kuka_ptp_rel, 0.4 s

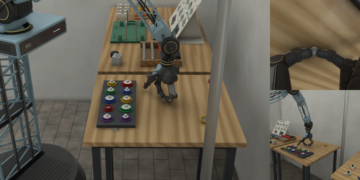R joints 1 56 22 97 -28 35 -110, 718 186 12, -5 4 -100, -82 56 6, 8, tips 0 -19 158, 30 118 162, 0 13 160, -30 118 162. Torso joints 618. Camera 1299 -1281 934, -39 78 -49, 90 44 0

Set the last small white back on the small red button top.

PTP_REL {A1 3.26, A2 -5.35, A3 1.23, A4 5.90, A5 0.41, A6 -0.27, A7 -1.05}
GRIP(4.1)
SET_thumb({thumb_x 0.0, thumb_y 1.4, thumb_z -0.5})
SET_index({index_x 0.0, index_y 2.9, index_z -2.3})
